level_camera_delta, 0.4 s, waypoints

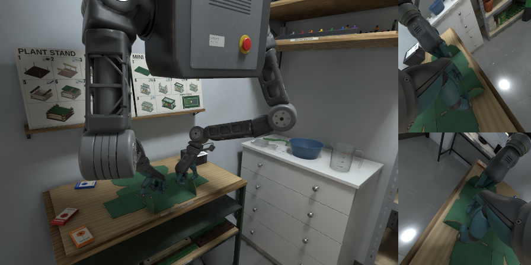R -37 501 882, 13 98 11, -78 17 -61, 20, tips 17 23 104, 17 72 107, 6 44 74, -10 41 66. L -170 501 769, -14 98 -11, -77 -18 -61, 20, tips 16 -22 105, 17 -71 108, 6 -43 74, -10 -40 66. Base. Camera 1446, 1 29 96, 100 -2 0

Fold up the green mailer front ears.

R481518483478500527490t500506501i501490498m500500495r500500495 L520516513521500472490t501493501i501508499m500500495r500499496 B500500500
